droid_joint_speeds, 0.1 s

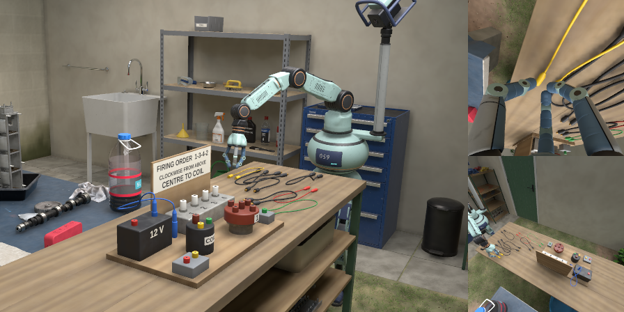R joints 24 59 58 14 47 -120, 656 -260 895, 24 5 -97, 3 100 5, 15, tips 0 -26 146, 8 5 147, -9 5 147. Torso joints 311. Base. Camera 2637 839 1491, -85 -47 -24, -49 87 3

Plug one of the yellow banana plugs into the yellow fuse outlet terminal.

[-0.04, 0.22, -0.29, -0.03, 0.07, 0.07, 0.90, 0.000, 0.000, 0.000, 0.000, 0.000, 0.000, 0.000, 0.000, 0.000, 0.000, 0.000, 0.000, 0.00]
